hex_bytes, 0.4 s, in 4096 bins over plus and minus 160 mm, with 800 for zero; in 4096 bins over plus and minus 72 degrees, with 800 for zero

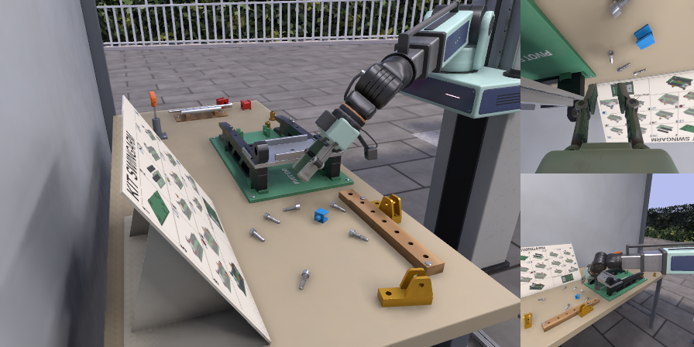R 84 348 754, -66 74 -14, 14 -6 -99, 34. Base. Camera 1237, -1 43 91, 100 3 0

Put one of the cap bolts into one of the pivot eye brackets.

8A68639208087DC7BCA64800800800
